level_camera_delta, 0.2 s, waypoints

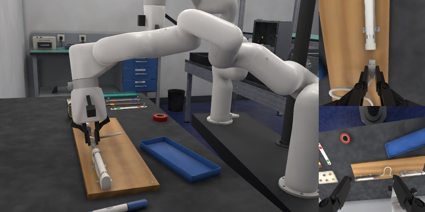R -17 116 1160, 0 100 0, 20 0 -98, 89. L -193 364 940, 15 96 -22, -95 8 -29, 15. Camera 1231, 1 27 96, 100 -4 0

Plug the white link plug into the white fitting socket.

R500500500 L504518491501495499485
